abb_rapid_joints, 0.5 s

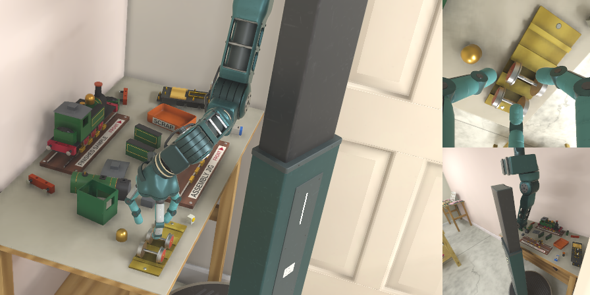R joints -115 14 86 -40 -97 -97, -18 378 65, 0 1 -100, -90 -44 0, 54, tips 0 -35 152, 31 18 153, -30 17 153. Torso joints 833. Base. Camera -850 1216 1013, 53 -67 -52, -73 -68 12
MoveAbsJ [-115.0,14.0,86.0,-40.4,-96.6,-97.2], vmax, fine, tool0;
g_MoveTo 54.0;
Set_thumb [0.0,-35.5,152.3];
Set_index [30.8,17.8,152.5];
Set_middle [-30.2,17.4,152.7];
Set_torso [832.7];
Set_base [0.0,0.0,0.0];

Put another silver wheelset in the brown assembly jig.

MoveAbsJ [-114.9,13.9,81.4,-40.1,-93.1,-94.3], vmax, fine, tool0;
g_MoveTo 43.1;
Set_thumb [0.0,-30.5,152.3];
Set_index [26.9,14.8,152.5];
Set_middle [-25.2,14.4,152.7];
